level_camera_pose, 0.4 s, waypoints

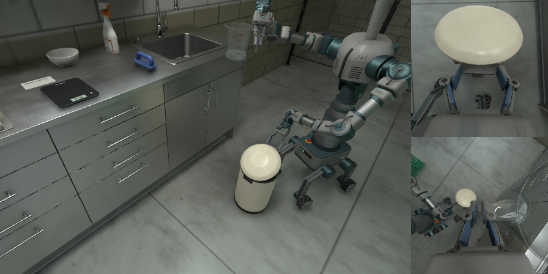R 267 341 1144, -8 84 -54, -100 -5 7, 9. L 486 960 1118, -41 83 -37, -68 -1 74, 72. Base. Camera 1441, 3 63 77, 100 -5 0
R567585536492584446400495507009 L621740530459583463432499574072 B500500500

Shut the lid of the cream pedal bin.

R567585536492584446400495507000 L627758534456580459431499572063
